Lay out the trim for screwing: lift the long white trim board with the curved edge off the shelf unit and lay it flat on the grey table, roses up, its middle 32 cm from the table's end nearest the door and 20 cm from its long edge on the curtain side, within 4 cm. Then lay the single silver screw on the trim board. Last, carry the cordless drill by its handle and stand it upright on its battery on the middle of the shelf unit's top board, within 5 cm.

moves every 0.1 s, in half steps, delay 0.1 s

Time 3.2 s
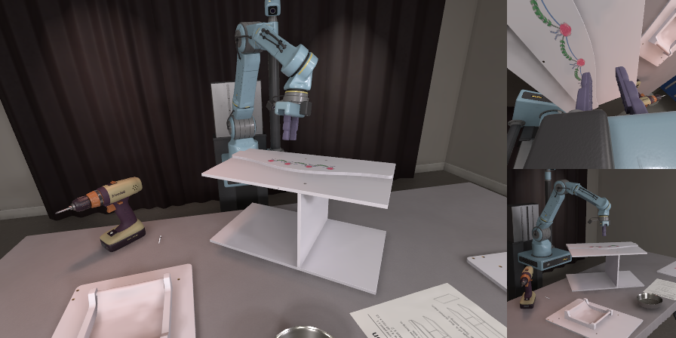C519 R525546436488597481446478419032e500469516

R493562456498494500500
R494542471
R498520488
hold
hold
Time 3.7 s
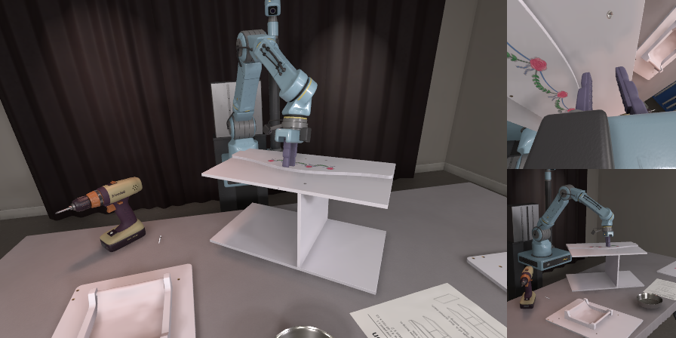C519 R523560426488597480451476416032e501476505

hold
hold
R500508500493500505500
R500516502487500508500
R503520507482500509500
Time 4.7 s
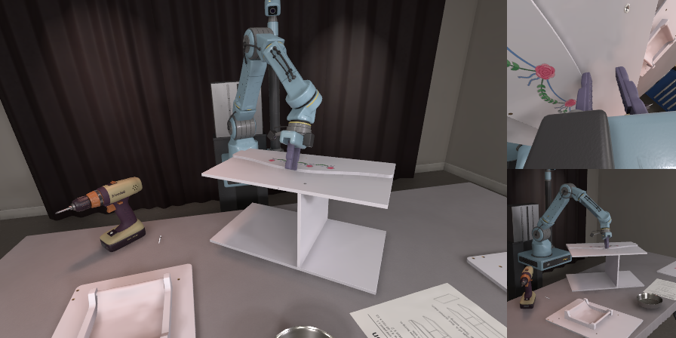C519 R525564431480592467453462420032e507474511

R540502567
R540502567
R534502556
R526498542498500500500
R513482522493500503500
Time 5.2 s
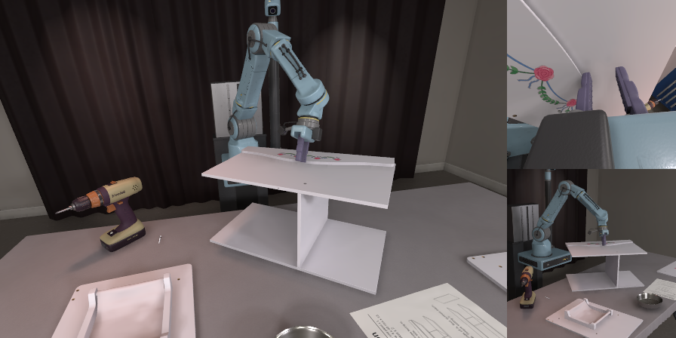C519 R535564447480592467453462420032e511469520

R508468511489500506500
R513474520480500511500
R522488540473500516500
R531496551469500517500
R531500551469500517500
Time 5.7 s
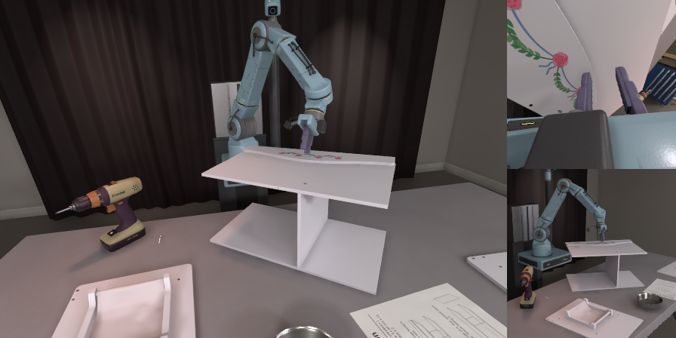C519 R539559455471583452458444428032e515466530

R532500554469500517500
R532500556469500517500
R532500554469500517500
R532502554469502519500
R529504547469502519500
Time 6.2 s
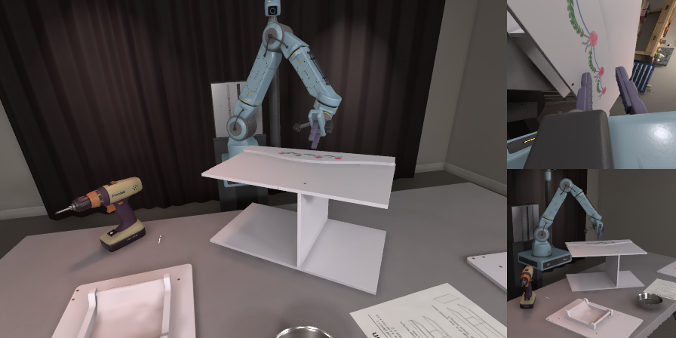C519 R548559470460560431470420449032e527467541

R522508538469500519500
R512516524469500517500
R508522513469502517500
R505522505469502517500
R505522505469500519500
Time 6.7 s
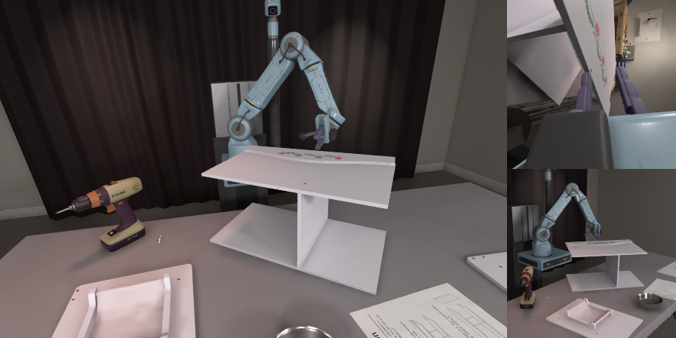C519 R552562477451529418485404475032e544476548

R503522507471500518500
R503520507473500516500
R501516504480500513500
R502510502487500508500
R502506500493500503500
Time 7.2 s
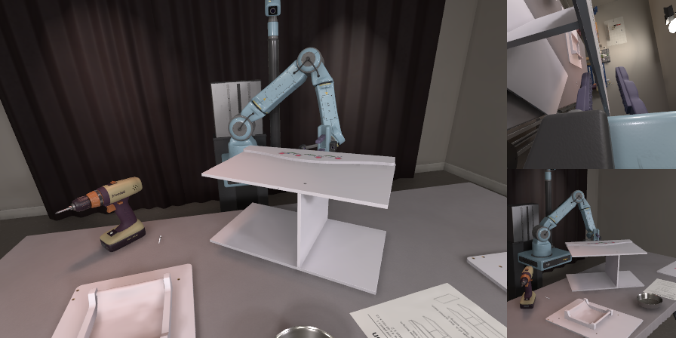C519 R553567478449503414499400497032e561491551

hold
R500500500
hold
hold
hold
R491500491500498500490
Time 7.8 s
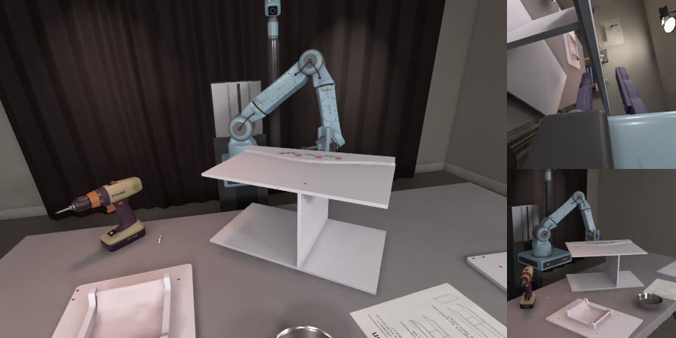C519 R553568478449500414500400500032e563493552

R483500479500496500500
R476500470500494500500
R476498470500492500500
R483492477500494500500
R490490486
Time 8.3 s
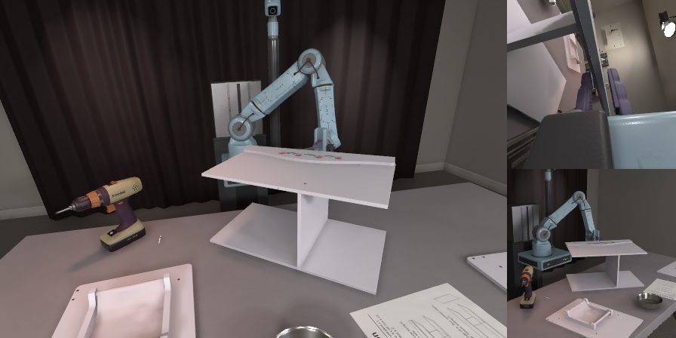C519 R549567473453500412500400500022e562492548

R495492495500498500500
hold
hold
R500500500500500500478
hold
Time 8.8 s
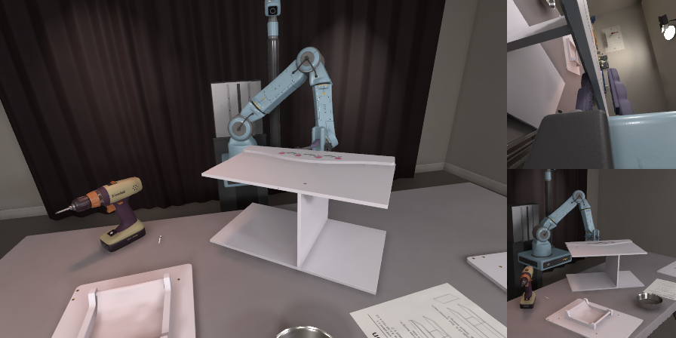C519 R547566471455500411500400500022e560490547

hold
hold
hold
hold
R500496500
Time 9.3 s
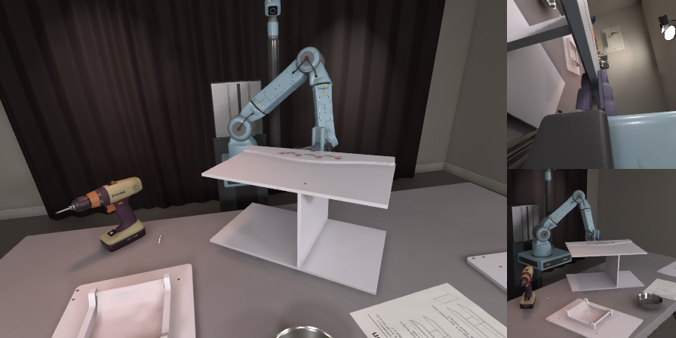C519 R547566471455500411500400500009e560490547

R500482500
R500466500
R500450500
R500440500
R500444502
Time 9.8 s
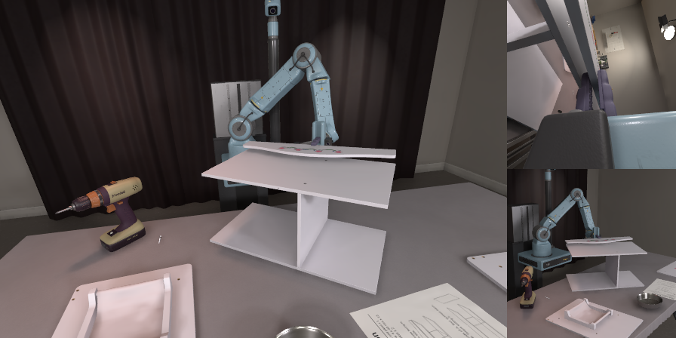C519 R547560471455500411500400500009e556485549

R498458500
R500476500
hold
hold
hold
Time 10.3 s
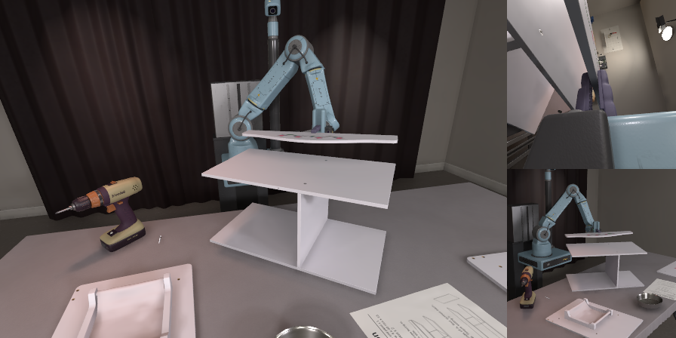C519 R547550471455500411500400500009e549479552

R526498502500494502500
R554496502500488500500
R584494505500482500500
R600492505502478500500
R614490507502474500500
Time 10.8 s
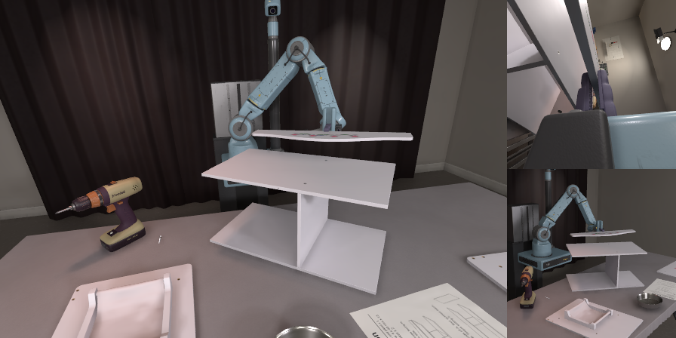C519 R561550471464501407500400499009e551480554

R616490506502474498500
R618492506502474498500
R618492508504474501500
R616494508504472501500
R616496506504470501500
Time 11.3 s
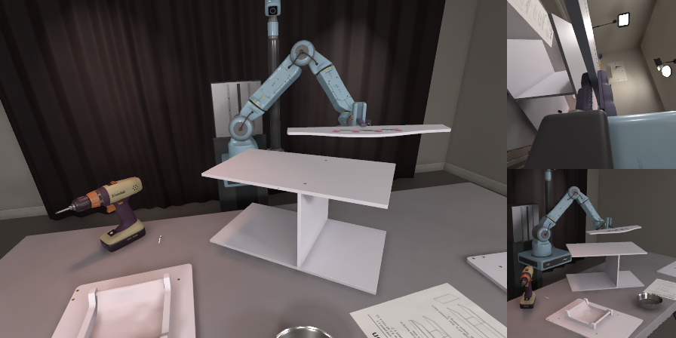C519 R592548473487505401501400495009e555483557

R617498504506470501500
R617498504506472501500
R619500504506472501500
R619500504508470501500
R615500504508468501500
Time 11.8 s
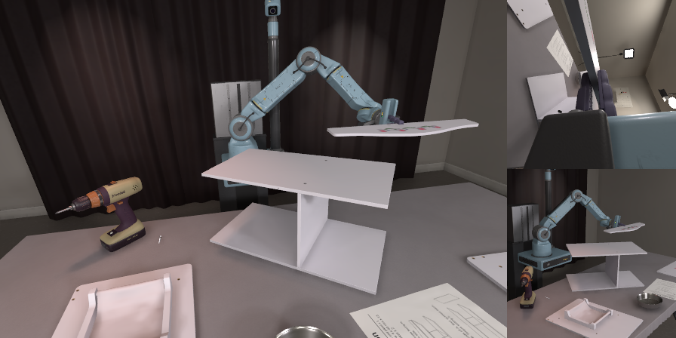C519 R625548474514512402504401488009e561489555

R614502505508468503500
R616504506508470503500
R615510504512472504500
R607526502517472505500
R591546500523476508500
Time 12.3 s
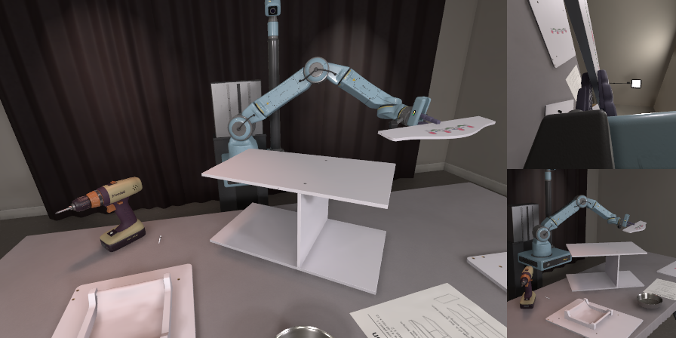C519 R656551475539523411511403480009e567499548

R561566497528484512500
R531580493532492517500
R511588492531498519500
R501594492532500517500
R495604491526502514500
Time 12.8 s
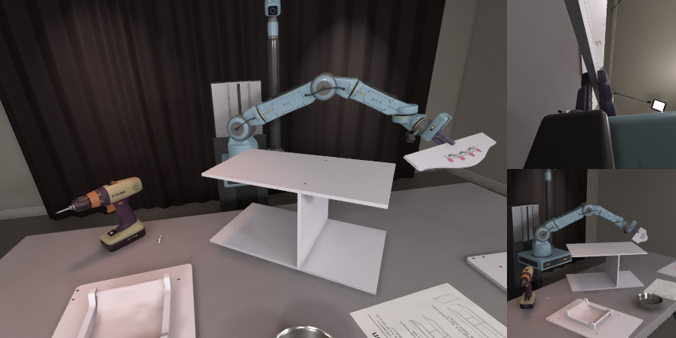C519 R668571474542552426527415455009e572514535

R490608488519502511500
R489610490509502505500
R487606490
R491594493500502500500
R495576495
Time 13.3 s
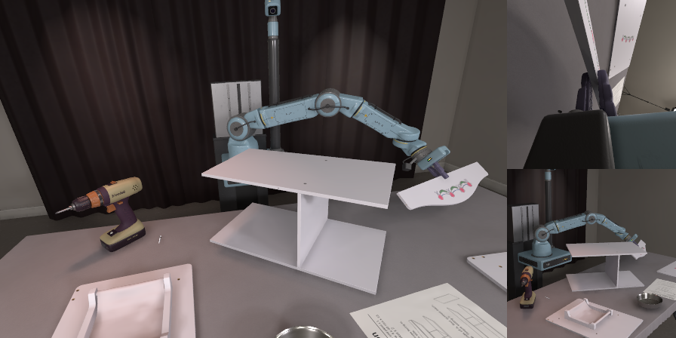C519 R665601472537564433531423444009e576530529

R498558500
R500540500
R500520500
R500508500500500500540
R500502502500500500540
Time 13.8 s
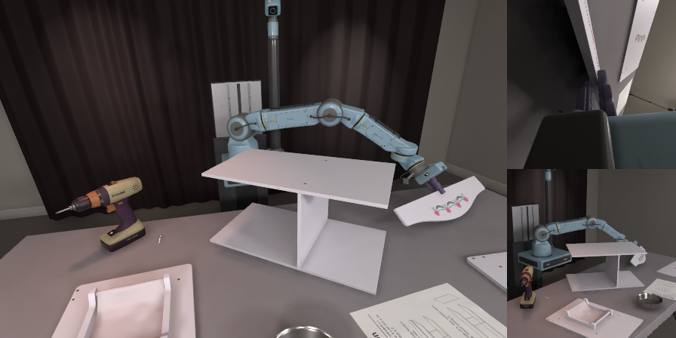C519 R665613471537564433531423444009e578539529

R498500502500500500540
R497504504502500500539e497498493
R495510507e497498493
R492520513504500503500
R491526519505500505500
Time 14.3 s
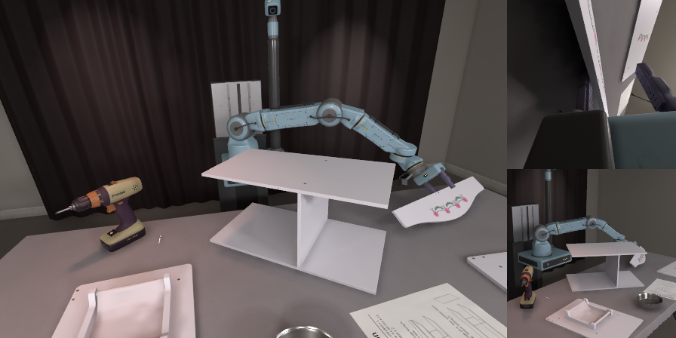C519 R664614473536565433531424443058e578539528

R491532519507500505500
R491532517508500503500
R492528513506500503500
R495524509506500503500
R497518506
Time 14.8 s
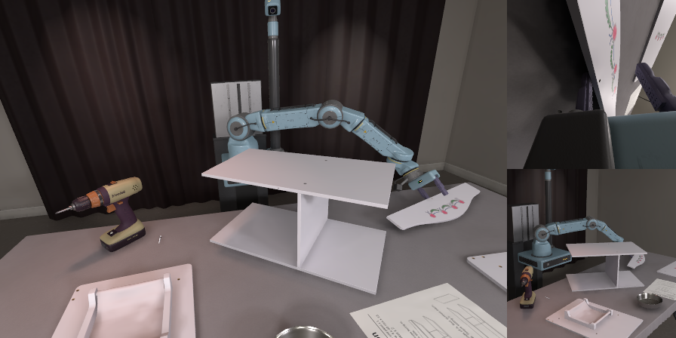C519 R661622477534570437534429439058e578541528

R497512504504500503500
R497506506506500503500
R497502504509500505500
R498498502
hold
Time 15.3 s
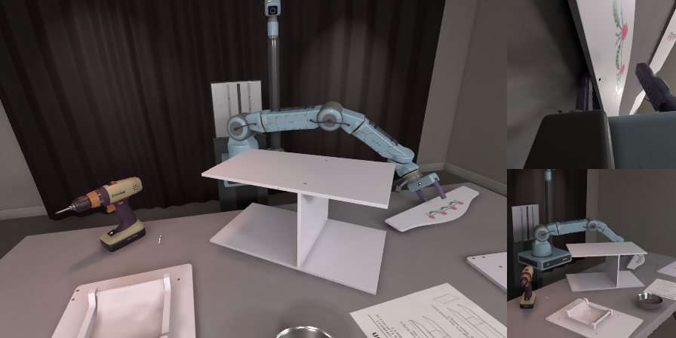C519 R661625478532575442536434434058e578543526

hold
hold
R498500502508500503500
R495500505513500508500
R495500509517500509500
R494502513517500509500
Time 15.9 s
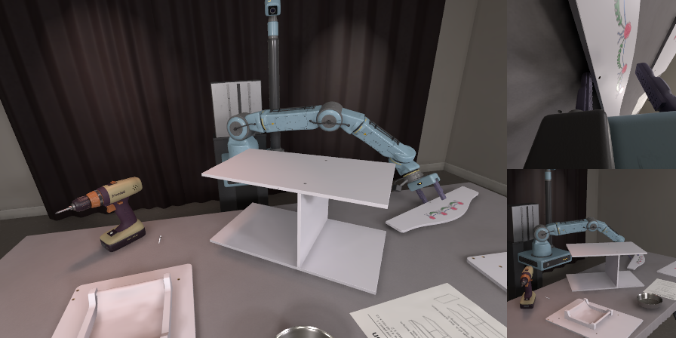C519 R660625479529579446538438431058e577543524

R489504517521500511500
R489504521523500512500
R494502513515500506500
hold
hold
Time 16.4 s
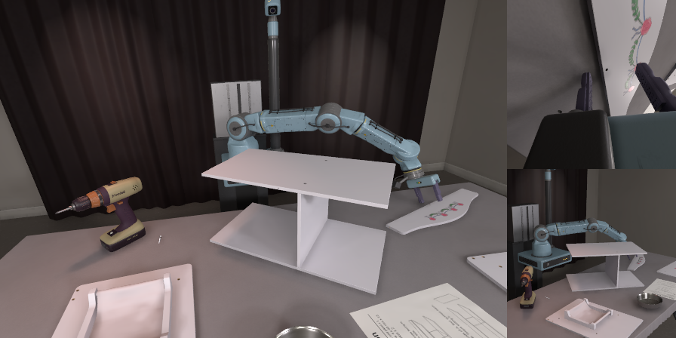C519 R658625483523589460543454422058e575544520

hold
R493478503
R483454507500502502468
R455436503502508500500
R427434499504514501500
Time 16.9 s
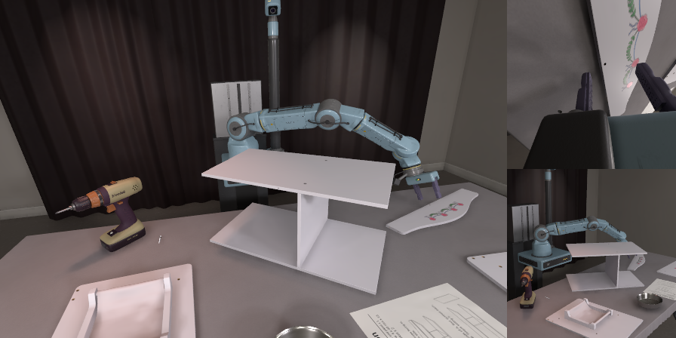C519 R657622484522589460543454422058e574538520

R404430493504518501500
R394432494506520501500e434386480
R388436489508520503500
R386434489508522503500
R388432493508522501500
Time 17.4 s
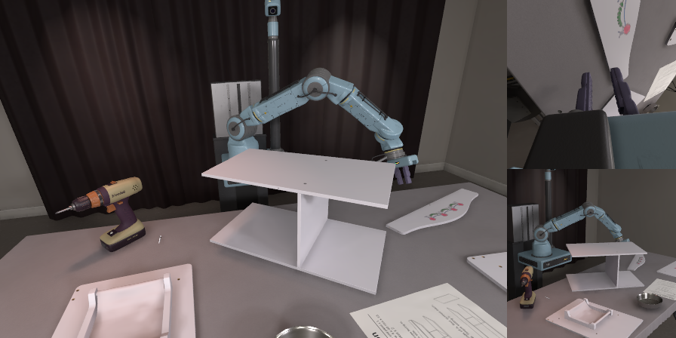C519 R632602483515591461530458414026e559508515

R388434491508520501500
R388436489508520503500
R388434491508522503500
R388432493506522503500
R388434491506522503500
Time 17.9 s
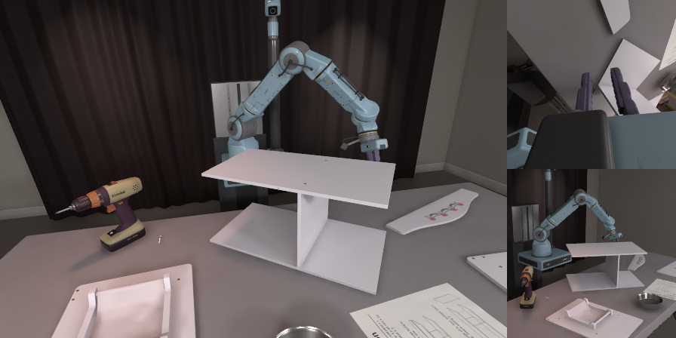C519 R602584481507593465512464408026e537485516

R388434491508522501500
R390434491508520501500
R390434491508520503500
R390436491508520501500
R386444489508522501500
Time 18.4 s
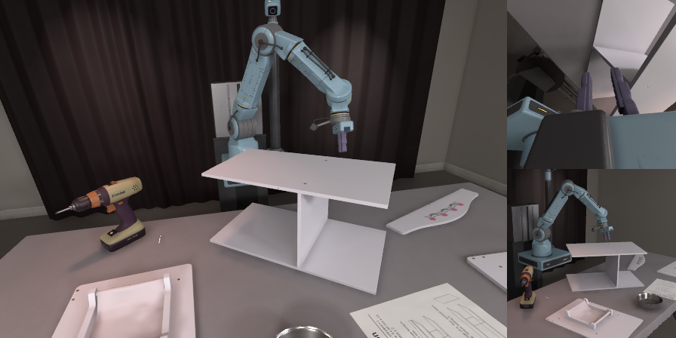C519 R571566478499595469494469405026e514468524

R381452484506522501500
R379462481506522501500
R376472479508522501500
R376484475508520499500
R375494471506520499500
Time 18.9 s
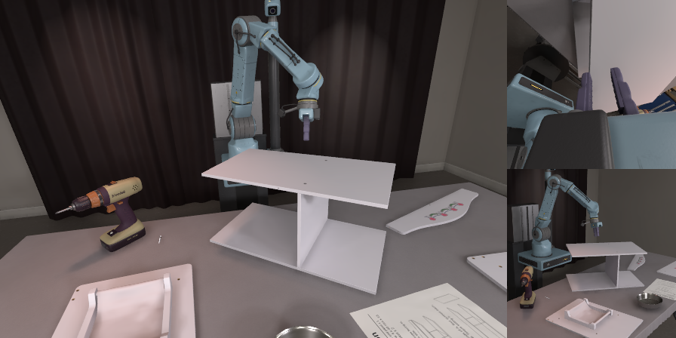C519 R539554474493597476475475407026e496460537

R375500473504520499500
R374502477506522499500
R372502480506522499500
R373504482506520499500
R372504488504520499500
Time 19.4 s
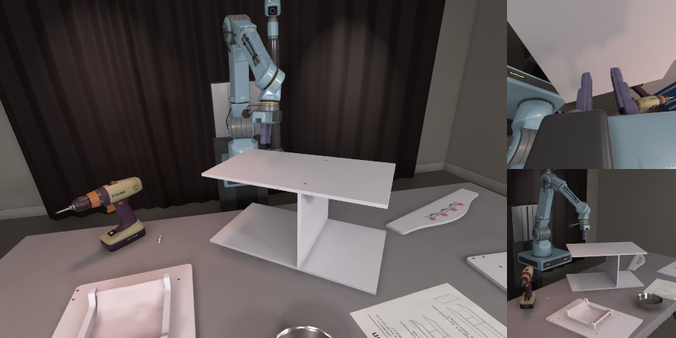C519 R505554468491598483456481412026e487458541

R374504493505520497500
R373506495505522497500
R374514491505522497500e457508475
R381530484507522497500
R386546476507522497500
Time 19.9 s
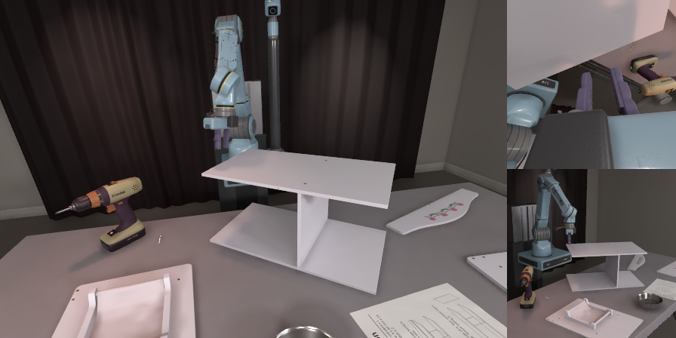C519 R471556465492599489439487422026e478459538

R400564466505522497500
R409576460503522496500
R420588453503522496500
R429592451503522496500
R433596449503522496500
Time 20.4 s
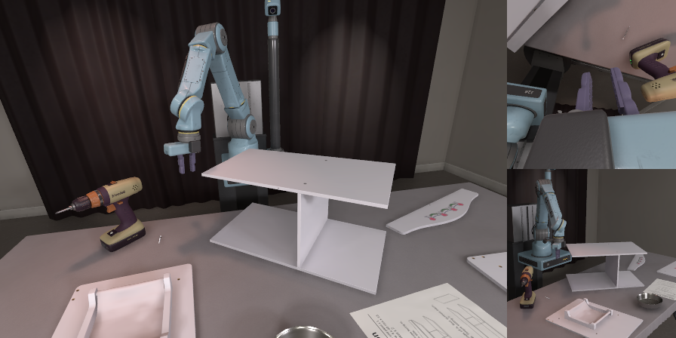C519 R444574456495600496424493436026e463469518

R435594450503520496500
R435598450503520496500
R436598454503520496500
R448596468503514496500
R464588482500508498500
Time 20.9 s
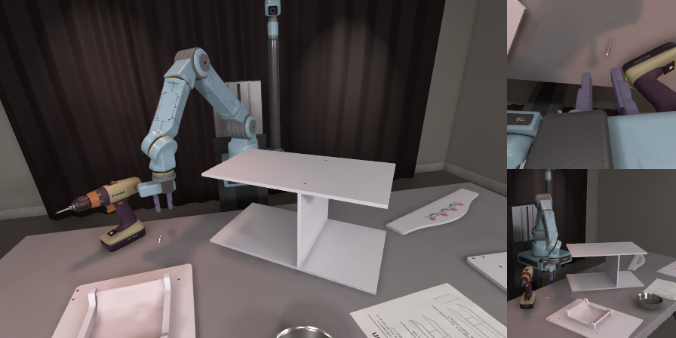C519 R426600444499600500412499452026e448491497

R479568495500504500500
R488548500
R496522501
hold
R502500500
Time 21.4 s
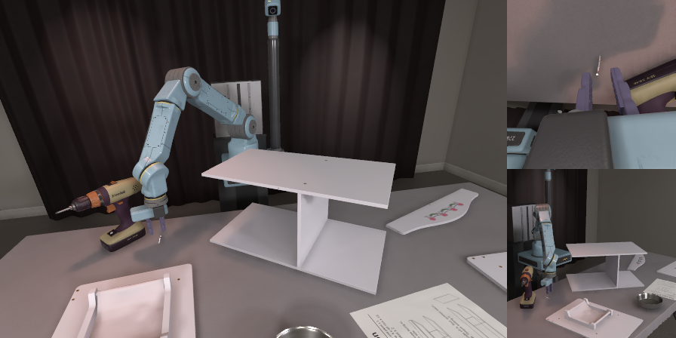C519 R420616442500600501411500455026e441503491

hold
hold
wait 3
R495514503498506500500
R491528509498510500500
R490540513500510500500
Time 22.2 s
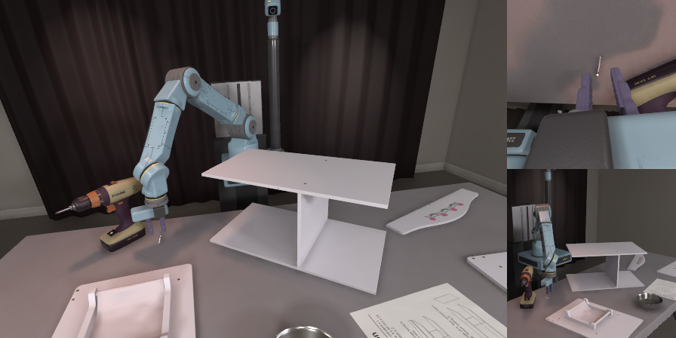C519 R419617442499600500410500457026e441503490

R491542509500510500500
R495536505
R498524502498502500486
R498512500
R494504499
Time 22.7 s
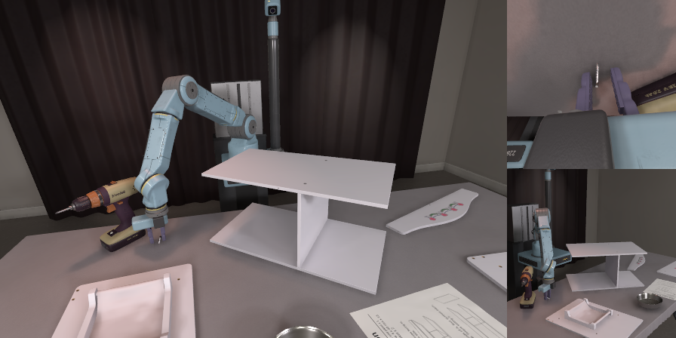C519 R418626444500600500407500463025e439509488

R492506499
R490506497500500500488
hold
hold
hold
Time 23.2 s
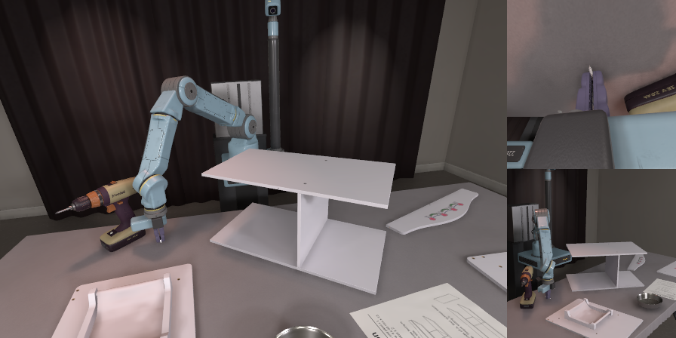C519 R417626444501600500407501463003e438510488

hold
hold
R502480498
R507454497
R523422495
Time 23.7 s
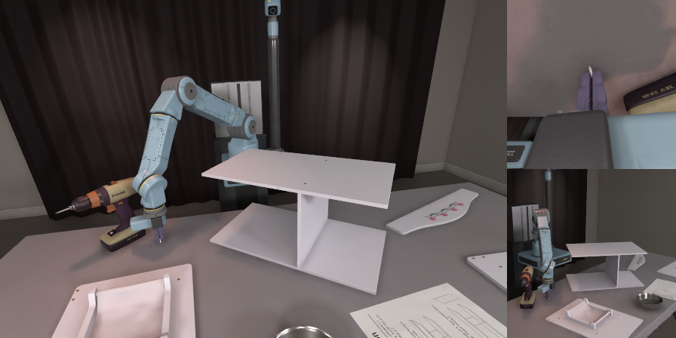C519 R416625444500600500407500463002e438509489

R537404498500498500500
R554396516498494500500
R565400536496492497500
R570400545496492497500
R570402547498490498500
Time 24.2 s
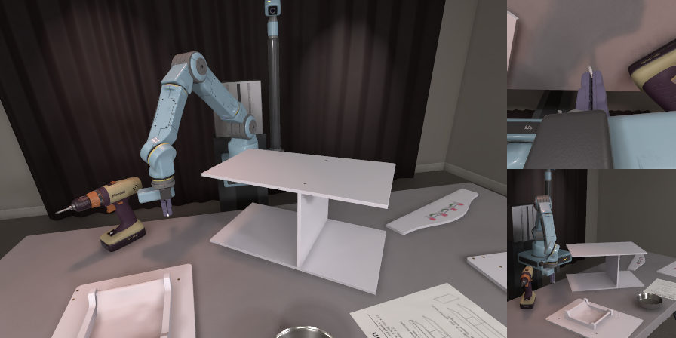C519 R428600447500600498408499460002e448489499

R572402547498490498500
R572402547497490495500
R576404546497490495500
R580408545497492495500
R591414540496490497500
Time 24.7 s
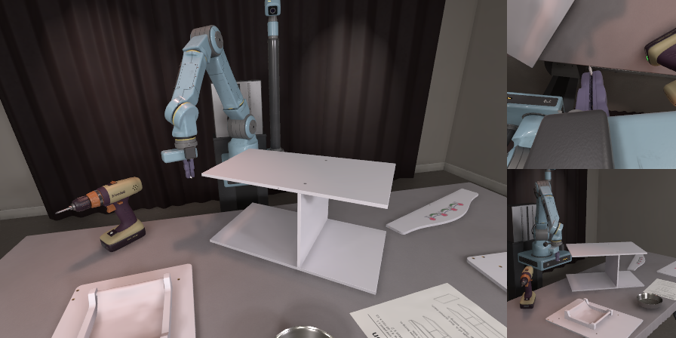C519 R447574459503600494412500452002e462468521

R600424534496490497500
R611438525497490495500
R619452518497488495500
R626468511497488495500
R629480506497490495500
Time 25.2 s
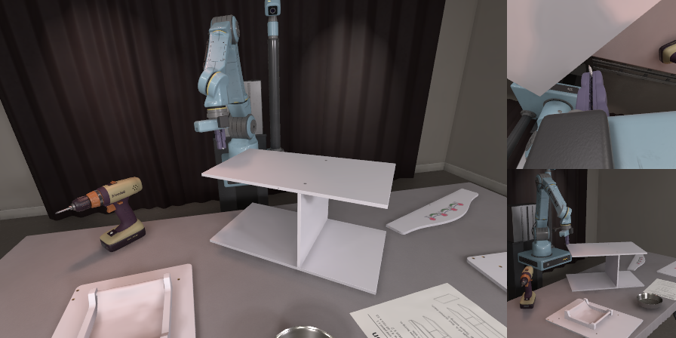C519 R475555467506599491417499444002e477458540

R630492500497492495500
R632498496496490497500
R632502496496490497500
R632502498497490495500
R631502502497492495500
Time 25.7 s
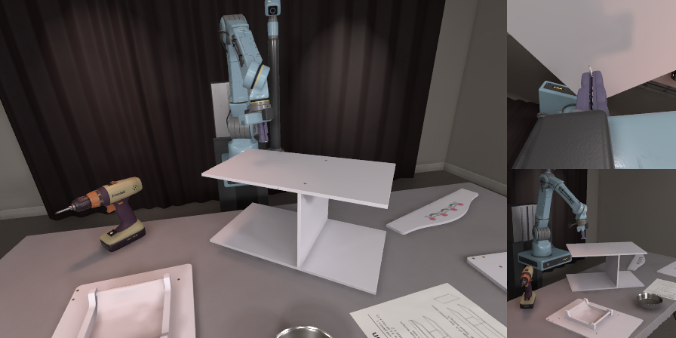C519 R510552467509599488423499436002e485458540

R629504502497492495500
R631504504497490495500
R632504508497490495500
R630502512496492497500
R630502512494492497500
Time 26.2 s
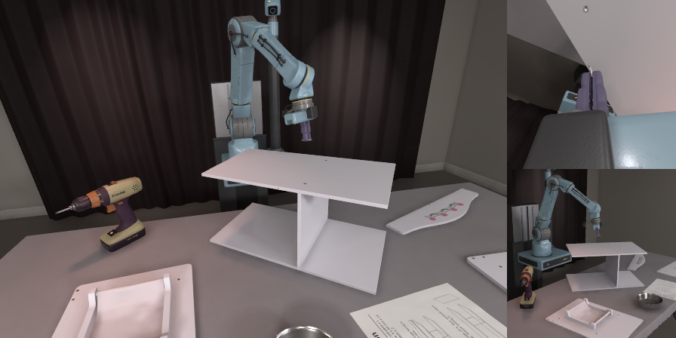C519 R546553468514598486429500430002e495461530

R630506512495490495500
R630512512497490495500
R626524507497490495500
R623536501497490495500
R618552494497490495500
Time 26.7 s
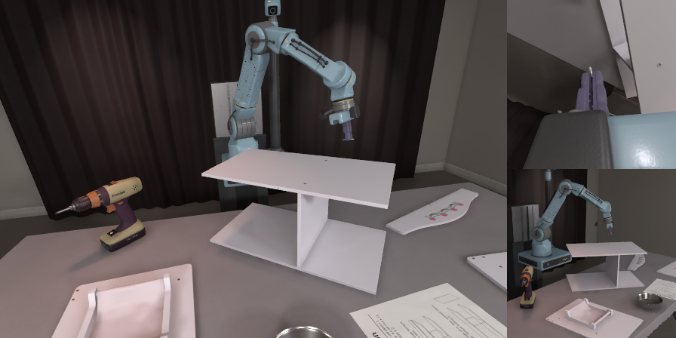C519 R581556471518597484435499424002e512469521

R611564489497490495500e578566451
R602576483497490493500
R593586476497490493500
R585596471497490495500
R578600469497492495500
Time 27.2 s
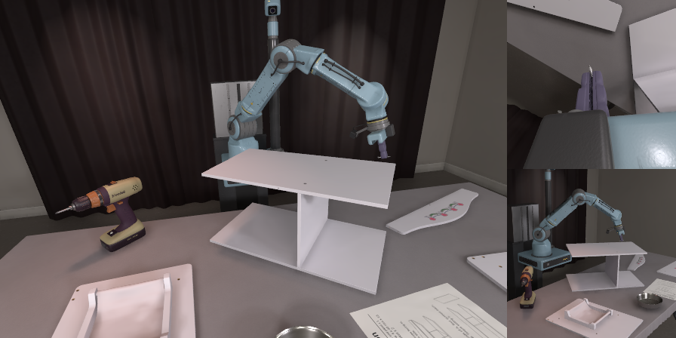C519 R611574468523596484443500418002e534488508

R574602469497492495500
R574604467497490495500
R570604466497490495500
R563602471497492495500
R542596478
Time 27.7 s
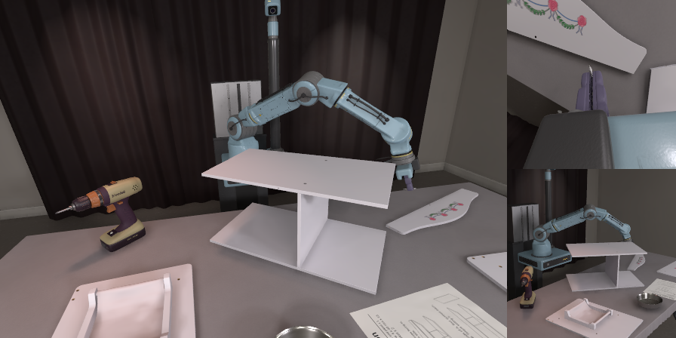C519 R632602460528595484450500413002e552517500

R523588485496498497500
R507566491
R501544496
R498520498
R498508498
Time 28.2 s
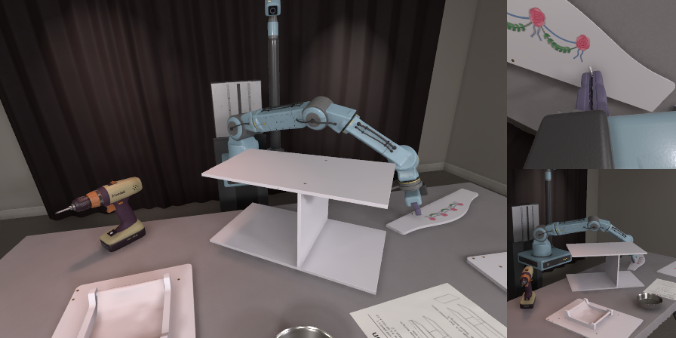C519 R638622457530594483452499412002e559536499

hold
hold
R500502500500500500516
hold
hold
R500494500
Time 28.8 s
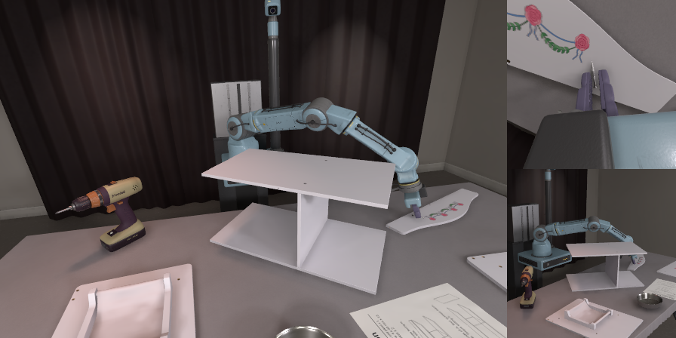C519 R638623457529594483452499412016e559536499

R500476502
R497452504502500500500
R484426512503500505500
R471406520506500511500
R462390526508500515500
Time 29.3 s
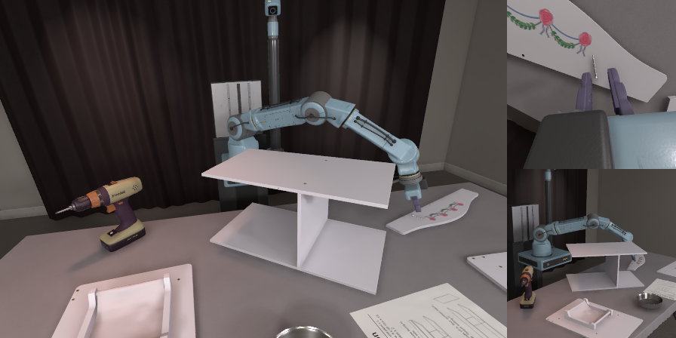C519 R637614458528595484452500412022e557528500

R457388530510500516500e466418513
R455384531510500516500
R455384531510500516500
R457384532509500518500
R456384534509498518500
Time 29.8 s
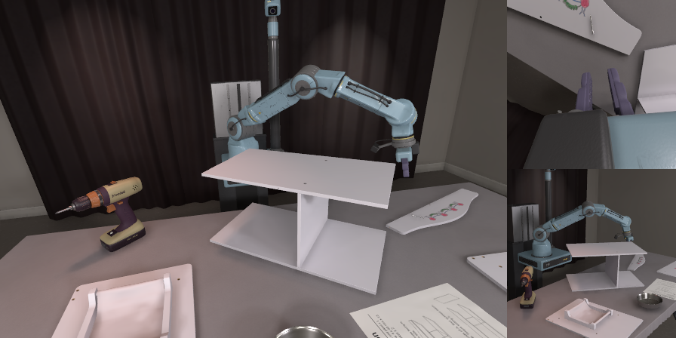C519 R626583466516598491452500412022e548506504

R459388532510498516500
R461398528510500516500
R468420521508500513500
R477444517507500509500
R489470508
